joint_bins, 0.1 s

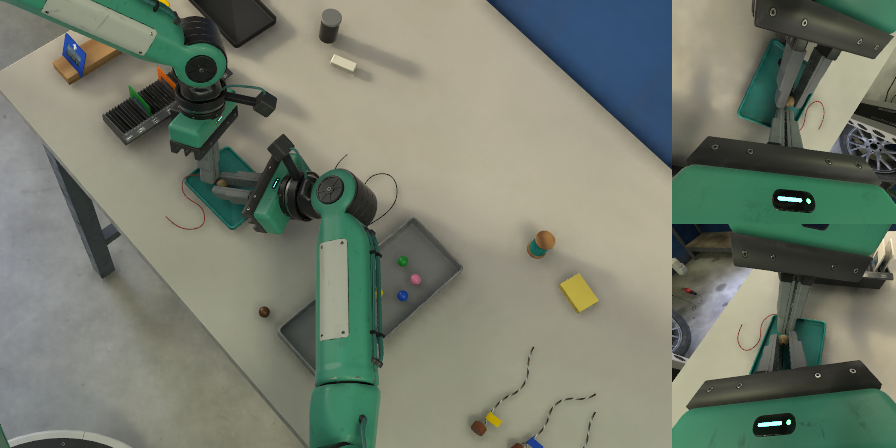R joints 70 -14 -76 48 117 -70 103, 534 322 22, -49 68 -55, 81 59 1, 15. L joints -50 124 27 105 132 -55 143, 522 350 26, -11 -36 -93, -81 -52 29, 1. Torso joints 565. Camera 282 -144 1099, 31 28 -91, 85 -51 13

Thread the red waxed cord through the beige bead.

128 128 128 128 128 128 128 22 128 128 128 128 128 128 128 12 128
